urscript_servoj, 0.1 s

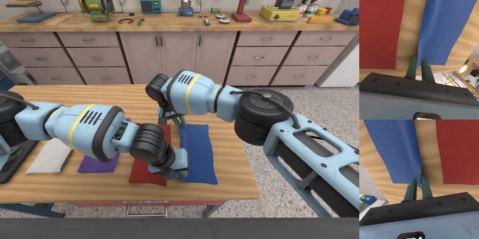R joints 104 -8 -98 50 77 -99 -121, 553 -11 886, -1 -38 -92, 1 92 -38, 14. L joints 106 26 -104 123 72 -57 100, 341 -7 885, -1 -38 -92, -1 -92 38, 14. Torso joints 445. Base. Head 0 49. Camera 169 0 1356, 66 0 -75, 0 -100 0
servoj([1.8176, -0.1445, -1.7055, 0.8668, 1.3484, -1.7366, -2.1096]) # right
rq_move(223) # right
servoj([1.8488, 0.4614, -1.8124, 2.1534, 1.2646, -0.9987, 1.7390]) # left
rq_move(223) # left
set_torso([0.445])
set_base([0.000, 0.000, 0.0000])
set_head([-0.0011, 0.8491])

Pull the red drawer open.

servoj([1.8157, -0.1363, -1.6882, 0.8795, 1.3534, -1.7188, -2.1050]) # right
rq_move(205) # right
servoj([1.8666, 0.4498, -1.8176, 2.1488, 1.2871, -1.0352, 1.7403]) # left
rq_move(204) # left
set_base([0.000, 0.000, -0.0001])
